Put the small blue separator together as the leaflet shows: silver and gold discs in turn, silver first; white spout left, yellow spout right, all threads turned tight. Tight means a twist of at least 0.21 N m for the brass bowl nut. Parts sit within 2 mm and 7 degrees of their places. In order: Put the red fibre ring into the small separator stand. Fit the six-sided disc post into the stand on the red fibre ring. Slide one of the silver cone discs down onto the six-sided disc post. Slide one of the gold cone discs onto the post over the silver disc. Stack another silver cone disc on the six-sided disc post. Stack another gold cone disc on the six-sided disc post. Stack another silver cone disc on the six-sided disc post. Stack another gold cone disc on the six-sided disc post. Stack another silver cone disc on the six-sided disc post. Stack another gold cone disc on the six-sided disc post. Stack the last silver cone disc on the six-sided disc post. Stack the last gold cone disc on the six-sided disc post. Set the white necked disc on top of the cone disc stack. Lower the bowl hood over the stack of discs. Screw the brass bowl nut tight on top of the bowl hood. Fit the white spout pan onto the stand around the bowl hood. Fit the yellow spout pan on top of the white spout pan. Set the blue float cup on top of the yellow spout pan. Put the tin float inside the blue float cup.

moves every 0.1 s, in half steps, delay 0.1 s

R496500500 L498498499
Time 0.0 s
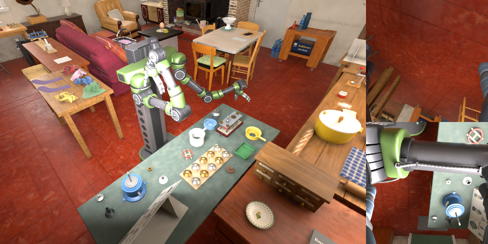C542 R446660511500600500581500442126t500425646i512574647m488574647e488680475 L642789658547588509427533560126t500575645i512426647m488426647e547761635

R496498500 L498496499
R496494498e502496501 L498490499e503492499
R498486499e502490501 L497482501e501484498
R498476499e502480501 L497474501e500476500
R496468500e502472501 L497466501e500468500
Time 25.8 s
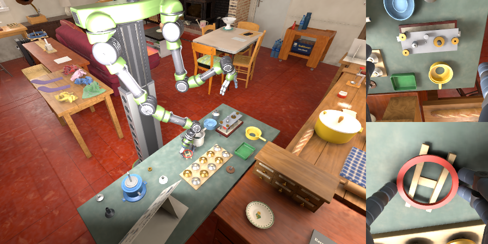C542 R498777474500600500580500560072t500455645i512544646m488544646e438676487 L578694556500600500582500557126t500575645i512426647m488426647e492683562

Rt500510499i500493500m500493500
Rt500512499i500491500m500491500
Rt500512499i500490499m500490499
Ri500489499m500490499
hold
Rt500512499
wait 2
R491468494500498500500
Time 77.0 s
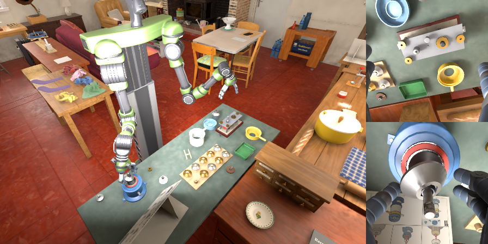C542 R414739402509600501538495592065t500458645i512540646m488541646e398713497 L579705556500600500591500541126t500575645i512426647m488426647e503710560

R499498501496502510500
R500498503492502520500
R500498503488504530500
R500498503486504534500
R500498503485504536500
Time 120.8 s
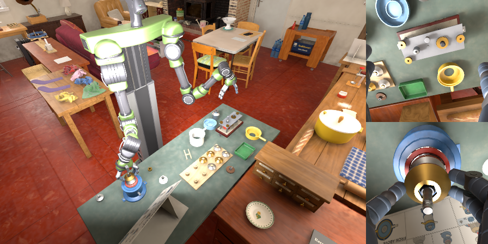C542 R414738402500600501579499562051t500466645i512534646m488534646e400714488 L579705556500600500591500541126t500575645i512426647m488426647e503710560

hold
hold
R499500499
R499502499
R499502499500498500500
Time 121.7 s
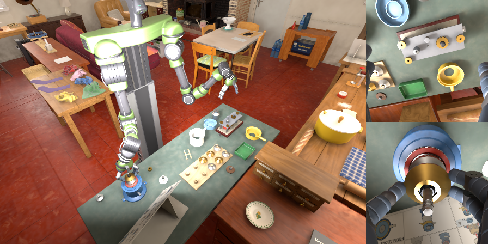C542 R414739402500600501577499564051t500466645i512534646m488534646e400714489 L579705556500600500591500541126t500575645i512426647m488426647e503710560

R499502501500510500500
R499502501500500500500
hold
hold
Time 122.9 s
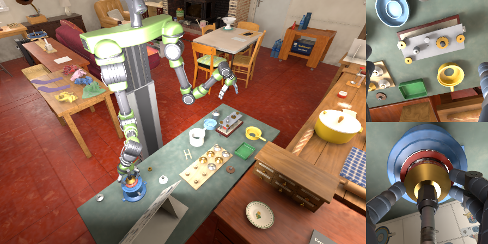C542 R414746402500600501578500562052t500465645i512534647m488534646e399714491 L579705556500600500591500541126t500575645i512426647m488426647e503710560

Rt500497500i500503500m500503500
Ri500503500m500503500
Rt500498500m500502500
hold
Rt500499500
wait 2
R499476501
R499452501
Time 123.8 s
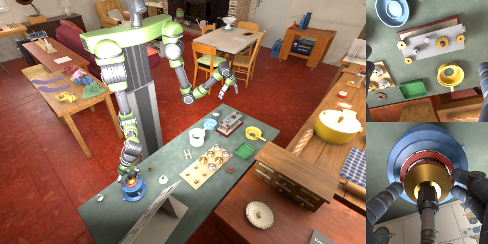C542 R414747402500600501578500562059t500461645i512538647m488537646e399714491 L579705556500600500591500541126t500575645i512426647m488426647e503710560

R499430501
R501420501500498500500
R510412504500494500500
R527410510500486500500t500498500i500502500m500502500
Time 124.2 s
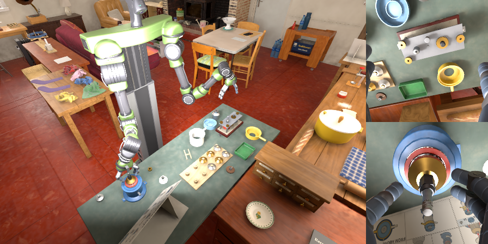C542 R414737402500600501578500562059t500461645i512538647m488537646e400714488 L579705556500600500591500541126t500575645i512426647m488426647e503710560

R560420522500478500500
R592434531500470500500
R615452540500464500500
R625468541501462499500
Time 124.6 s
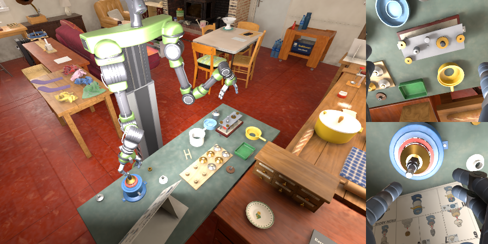C542 R422723405499600500571500570062t500460645i512539646m488539646e403714483 L579705556500600500591500541126t500575645i512426647m488426647e503710560

R629480542501460499500
R631488544501458499500
R631496544500460497500
R632500545500466497500
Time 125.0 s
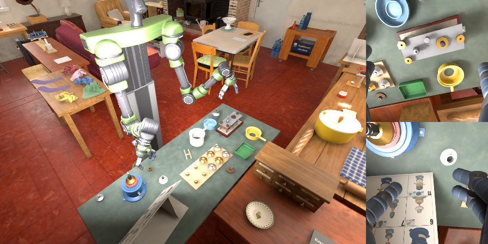C542 R444719412499600500553500585063t500460645i512539646m488539646e407713480 L579705556500600500591500541126t500575645i512426647m488426647e503710560

R632506545500472497500
R631508544501476499500
R631514544501478499500
R629516542501482499500
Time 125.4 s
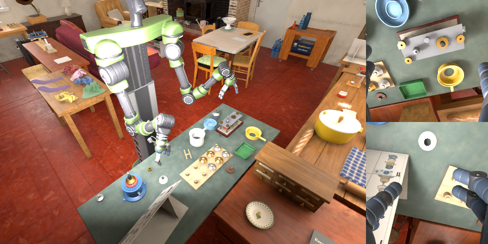C542 R466719419499600500537500593063t500460645i512539646m488539646e415712477 L579705556500600500591500541126t500575645i512426647m488426647e503710560

R631522544500486497500
R629524542500490497500
R628530544500492497500
R626532542500492497500
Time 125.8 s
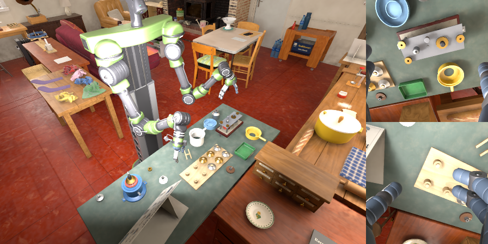C542 R488723426499600500528500596063t500460645i512539646m488539646e426709476 L579705556500600500591500541126t500575645i512426647m488426647e503710560

R625538541500492497500
R622544541501490499500
R618552540501488499500
R614560538501486499500
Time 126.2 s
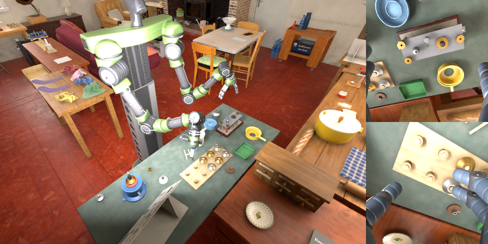C542 R510729433499600500524500597063t500460645i512539646m488539646e438705475 L579705556500600500591500541126t500575645i512426647m488426647e503710560

R608570536500486497500
R602580533500484497500
R587596529500482497500
R568608522500480497500
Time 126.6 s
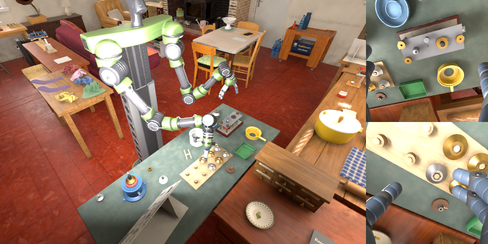C542 R529741440499600500516500599063t500460645i512539646m488539646e449699476 L579705556500600500591500541126t500575645i512426647m488426647e503710560

R540606514500482497500
R518590507500484497500
R504558501
hold
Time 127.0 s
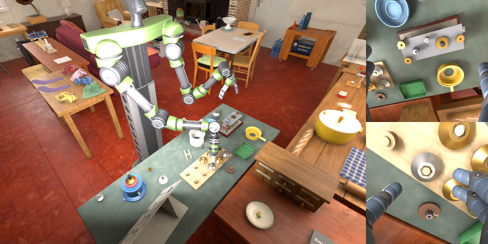C542 R539758443499600500505500600063t500460645i512539646m488539646e455695477 L579705556500600500591500541126t500575645i512426647m488426647e503710560

hold
hold
hold
R497500500
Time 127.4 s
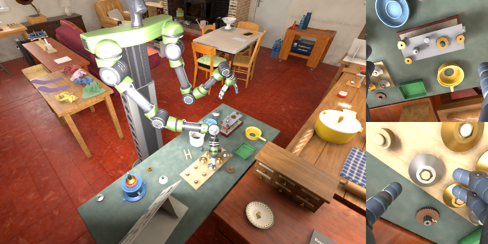C542 R539762443500600500503500600063t500460645i512539646m488539646e455695477 L579705556500600500591500541126t500575645i512426647m488426647e503710560

hold
R496512499
R496536499
R496554499
R499560499
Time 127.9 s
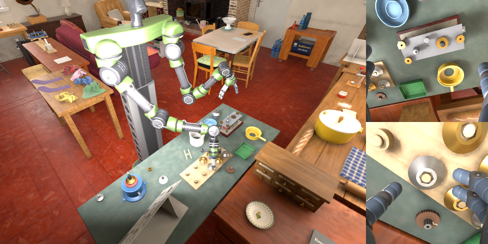C542 R539764443500600500503500600063t500460645i512539646m488539646e455695477 L579705556500600500591500541126t500575645i512426647m488426647e503710560

R499548499
hold
R497510500
hold
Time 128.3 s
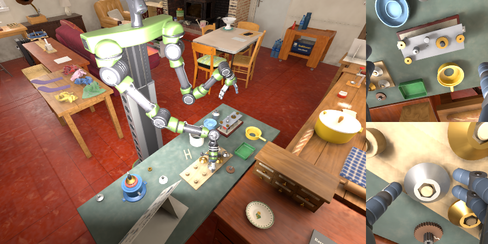C542 R539773443500600500503500600063t500460645i512539646m488539646e458693476 L579705556500600500591500541126t500575645i512426647m488426647e503710560

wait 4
R496498499
hold
hold
hold
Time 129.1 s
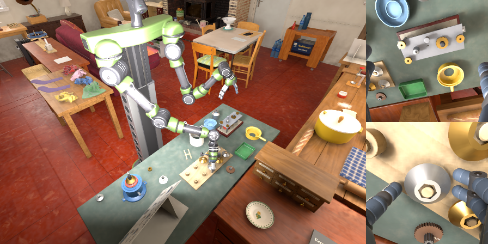C542 R539773442500600500503500600063t500460645i512539646m488539646e457694476 L579705556500600500591500541126t500575645i512426647m488426647e503710560

hold
Rt500505500i500495500m500495500
hold
Rt500505500i500495500m500495500
Rt500505500i500495500m500496500
Rt500503500i500498500m500498500
Rt500504500i500498500m500497500
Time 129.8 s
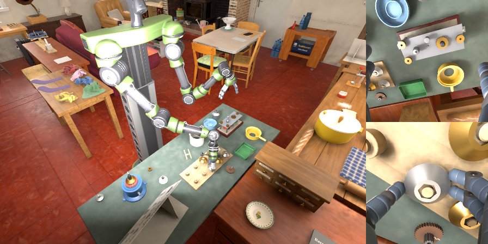C542 R539773442500600500503500600053t500465645i512534647m488535646e457694476 L579705556500600500591500541126t500575645i512426647m488426647e503710560

Rt500505500i500497500m500496500
Rt500505499
Ri500496499m500495499
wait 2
R497472500
R493444499
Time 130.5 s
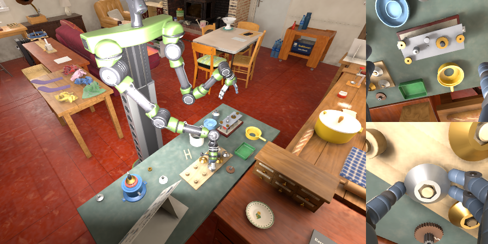C542 R539773442500600500503500600051t500465645i512533646m488534646e457694476 L579705556500600500591500541126t500575645i512426647m488426647e503710560

R476412493500506500500
R452398486500514500500
R426396478500518500500
R406402473500520500500
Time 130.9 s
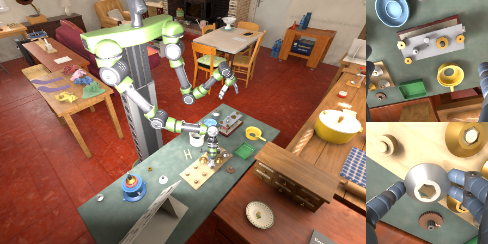C542 R536761441500600500506500600051t500465645i512533646m488534646e452697477 L579705556500600500591500541126t500575645i512426647m488426647e503710560

R395410467499520501500
R388416466500518503500
R385422463500518503500
R382426463501516501500
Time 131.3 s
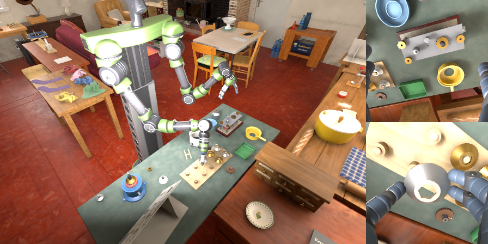C542 R520746436501600500517500599051t500465645i512533646m488534646e440704477 L579705556500600500591500541126t500575645i512426647m488426647e503710560

R378430462500516500500
R378434462500514500500
R375438462499512501500
R376440460500510503500
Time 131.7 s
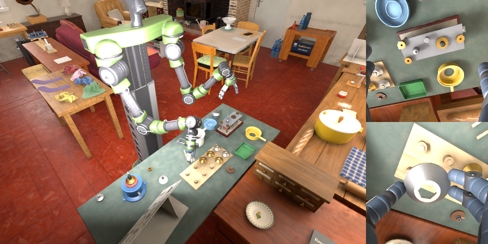C542 R501734430501600500526500597051t500465645i512533646m488534646e429708476 L579705556500600500591500541126t500575645i512426647m488426647e503710560

R374442460500508503500
R372444459500508503500
R372448459
R369452459500506500500
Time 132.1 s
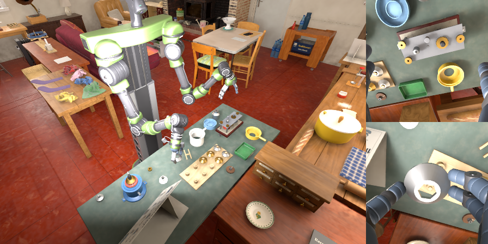C542 R480724424501600500531500595051t500465645i512533646m488534646e420711477 L579705556500600500591500541126t500575645i512426647m488426647e503710560

R369456459500508500500
R369460459499510501500
R369464459500514503500
R367470459500518503500
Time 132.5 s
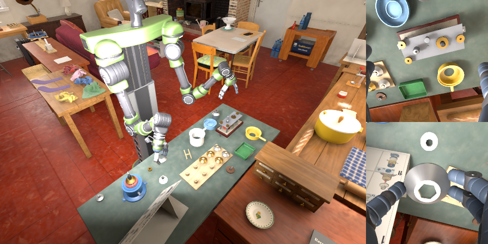C542 R458716417501600500535500594051t500465645i512533646m488534646e412712478 L579705556500600500591500541126t500575645i512426647m488426647e503710560

R365478458499526501500
R365486458499532501500
R371500460499538501500
R378516462499542501500
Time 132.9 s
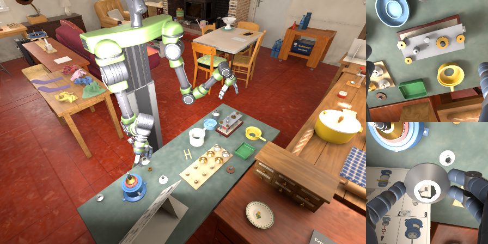C542 R439712410501600500545500589051t500465645i512533646m488534646e407713478 L579705556500600500591500541126t500575645i512426647m488426647e503710560

R392544467499546501500
R409572473500546503500
R439598482500538503500
R467606490499526501500
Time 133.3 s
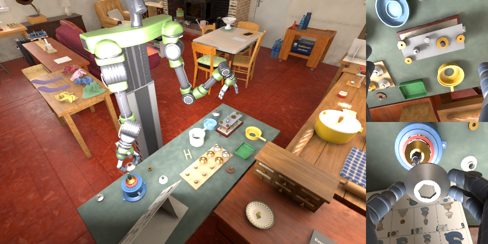C542 R418717404500600500568500574051t500465645i512533646m488534646e403713481 L579705556500600500591500541126t500575645i512426647m488426647e503710560

R486598497499514501500
R494576500
R499546501
R499522501
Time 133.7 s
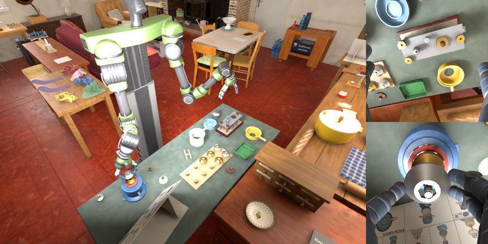C542 R413734402499600500576500565051t500465645i512533646m488534646e400714488 L579705556500600500591500541126t500575645i512426647m488426647e503710560

hold
hold
hold
R499502501500502497500
R500504503
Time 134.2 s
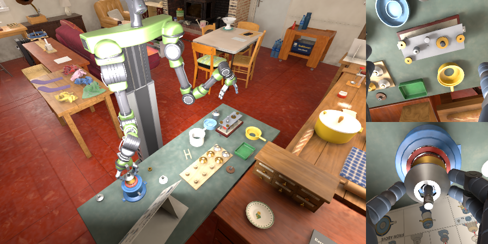C542 R413737402499600500576501565051t500465645i512533646m488534646e400714489 L579705556500600500591500541126t500575645i512426647m488426647e503710560

R500506503500502497500
R500506503
R499506501
hold
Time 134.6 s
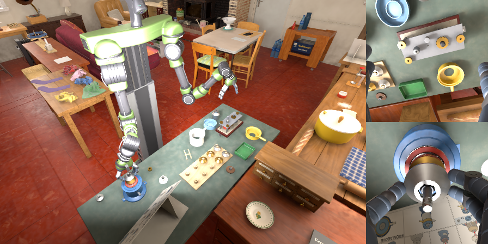C542 R414738402501600500576500564051t500465645i512533646m488534646e400714489 L579705556500600500591500541126t500575645i512426647m488426647e503710560

hold
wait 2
R500500500
hold
R500502500
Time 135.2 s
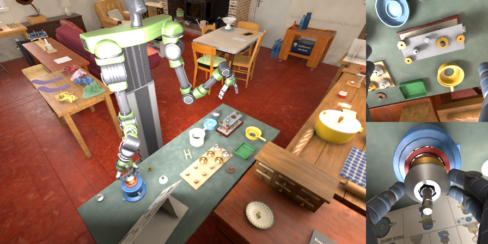C542 R414738403501600500577500564051t500465645i512533646m488534646e400714490 L579705556500600500591500541126t500575645i512426647m488426647e503710560

R497502500500496500500
R497502500500494500500
R499502501500502500500
R499502501500512500500
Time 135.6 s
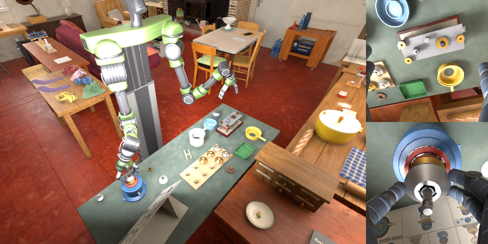C542 R414739402501600500575500566051t500466645i512534646m488534646e400714490 L579705556500600500591500541126t500575645i512426647m488426647e503710560

R499504501500510500500
R499504499500500500500
hold
hold
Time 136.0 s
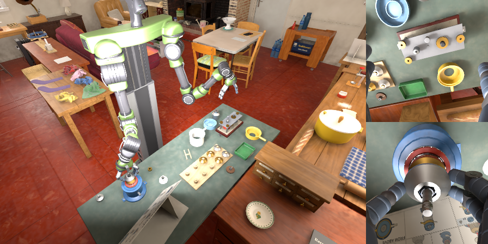C542 R414739402500600500578500563051t500466645i512534646m488534646e400714489 L579705556500600500591500541126t500575645i512426647m488426647e503710560

R499502501
hold
hold
hold
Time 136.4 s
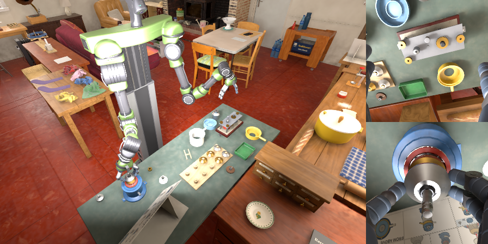C542 R414739402500600500577500564051t500466645i512534646m488534646e400714490 L579705556500600500591500541126t500575645i512426647m488426647e503710560

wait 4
R499514501
R499528501
R499536501
R499530501t500504500i500498500m500497500
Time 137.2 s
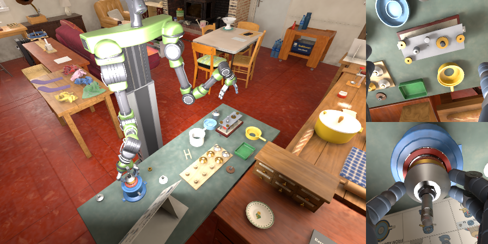C542 R414741402500600500577500564051t500466645i512534646m488534646e399714490 L579705556500600500591500541126t500575645i512426647m488426647e503710560

R499518501t500501500i500499500m500499500
Rt500499500i500501500m500501500
Rt500498500i500502500m500502500
Rt500497500i500504500m500503500
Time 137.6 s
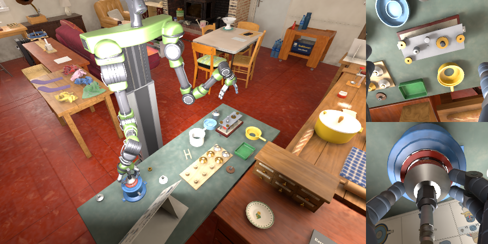C542 R414745403500600500577500564053t500464645i512534646m488534646e399714492 L579705556500600500591500541126t500575645i512426647m488426647e503710560

Ri500503500
hold
Rt500499500
Rt500499500m500501500
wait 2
R499476501
R499452501
